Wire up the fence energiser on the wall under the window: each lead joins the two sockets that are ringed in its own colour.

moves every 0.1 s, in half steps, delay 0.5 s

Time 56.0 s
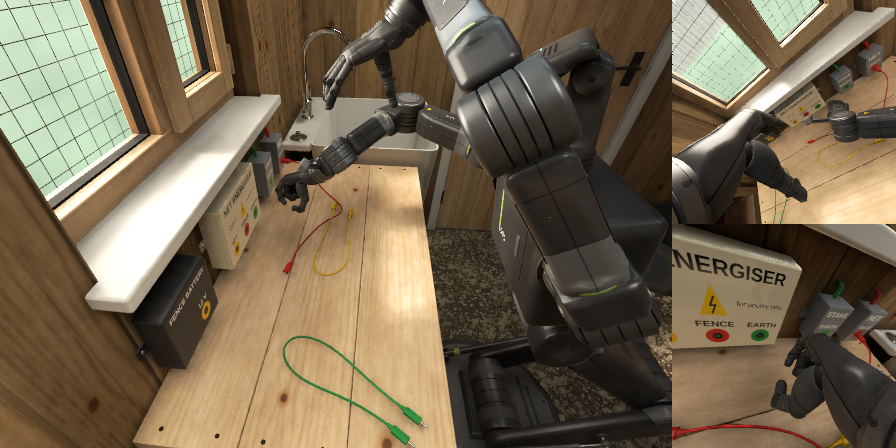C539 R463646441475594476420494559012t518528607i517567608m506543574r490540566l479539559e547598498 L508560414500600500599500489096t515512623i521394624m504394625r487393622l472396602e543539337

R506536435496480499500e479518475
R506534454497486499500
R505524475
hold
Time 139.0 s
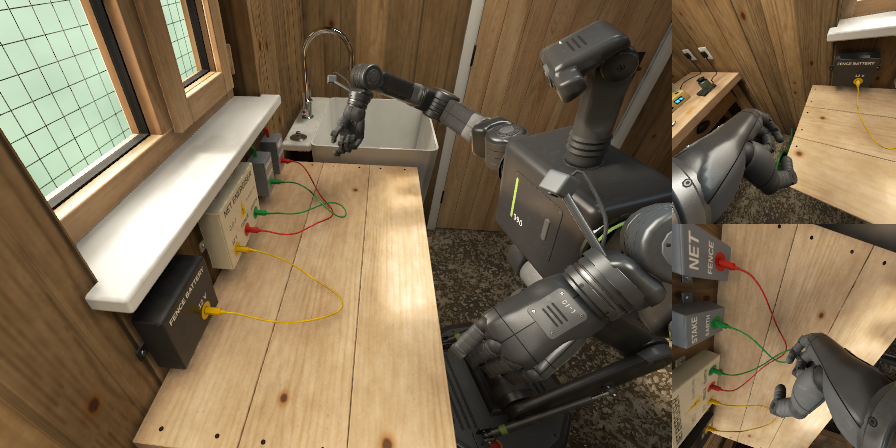C539 R494617481452541422510590541022t516521606i517573608m507543574r490540566l479539559e582604532 L537599312480593532584500554013t517473607i517434607m507457574r490460566l478461559e613598262

hold
hold
hold
hold
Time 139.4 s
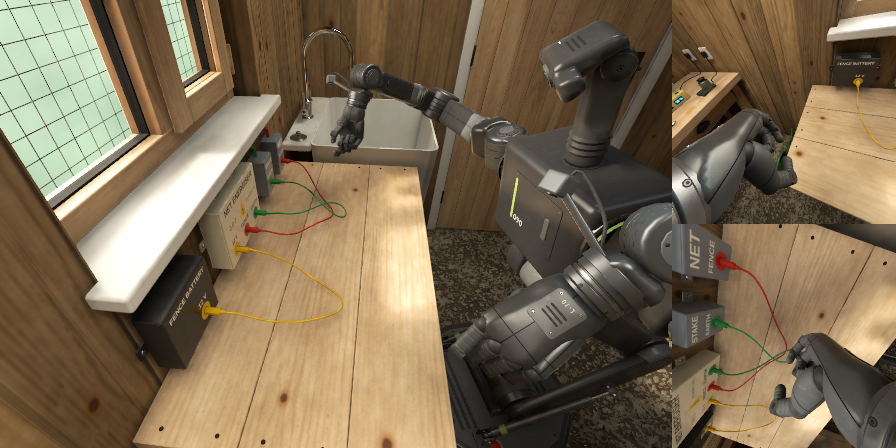C539 R494617481453541422510590541022t516521606i517573608m507543574r490540566l479539559e582604532 L537599312480593532584500554013t517473607i517434607m507457574r490460566l478461559e613598262

hold
hold
hold
hold
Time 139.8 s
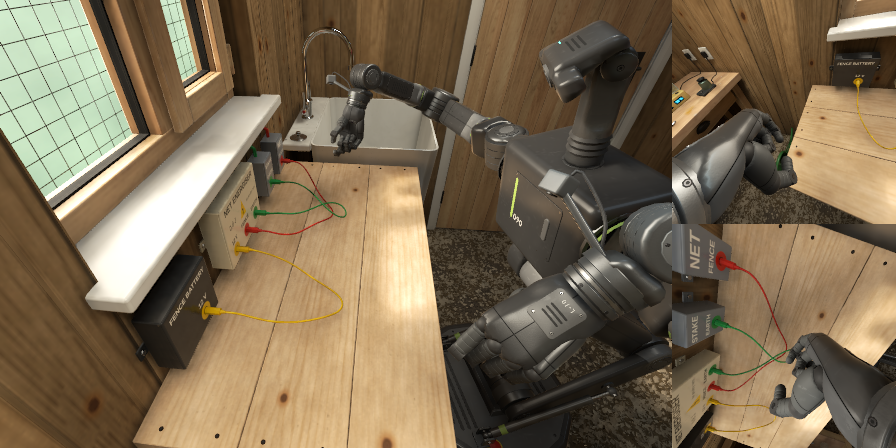C539 R494617481453541422510590541022t516521606i517573608m507543574r490540566l479539559e582604532 L537599312480593532584500554013t517473607i517434607m507457574r490460566l478461559e613598262

done
